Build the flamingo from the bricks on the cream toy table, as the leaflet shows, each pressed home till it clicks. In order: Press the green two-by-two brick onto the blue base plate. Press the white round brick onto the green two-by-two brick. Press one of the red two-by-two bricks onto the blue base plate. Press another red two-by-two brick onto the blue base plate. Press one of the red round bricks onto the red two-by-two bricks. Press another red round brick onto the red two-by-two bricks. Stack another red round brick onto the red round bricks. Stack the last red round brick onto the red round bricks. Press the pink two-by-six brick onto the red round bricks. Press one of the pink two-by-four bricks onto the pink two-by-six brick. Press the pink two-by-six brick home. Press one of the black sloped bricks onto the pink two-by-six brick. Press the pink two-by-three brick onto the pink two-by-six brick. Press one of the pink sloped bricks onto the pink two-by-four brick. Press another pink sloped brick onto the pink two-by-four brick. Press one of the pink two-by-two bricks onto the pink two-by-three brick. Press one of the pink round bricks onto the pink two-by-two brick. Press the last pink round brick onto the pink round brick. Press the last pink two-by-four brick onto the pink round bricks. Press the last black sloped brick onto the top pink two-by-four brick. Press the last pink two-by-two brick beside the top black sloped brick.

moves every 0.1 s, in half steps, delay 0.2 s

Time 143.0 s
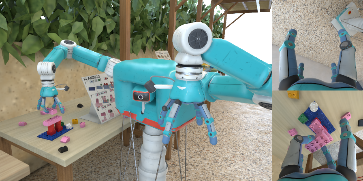C514 R395588497500600500469500405027t500480623i576500622m500520623r425500621e397513567 L534551366501600501430500571126t500573623i573500623m500427623r427500623e596530382

hold
hold
hold
hold
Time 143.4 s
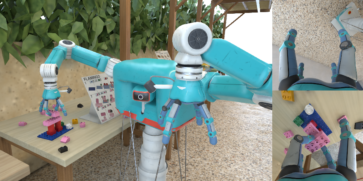C514 R398590495500600500470500405027t500480623i575500622m500520623r425500622e397513565 L534551366501600501430500571126t500573623i573500623m500427623r427500623e596530382

R500498502
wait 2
R500504502500502502500t500516492i502500499m500477488r498500499
R498512502502504502500t500524485m500467477
R500514502t500525485i501500499m500466476r499500500
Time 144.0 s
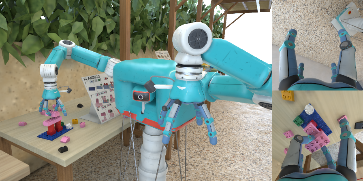C514 R397590495500600500470500405027t500480623i575500622m500520623r425500621e397513565 L534551366501600501430500571126t500573623i573500623m500427623r427500623e596530382

R500514502m500466476
R500510502i499500500r501500501
R500506500
R502502500
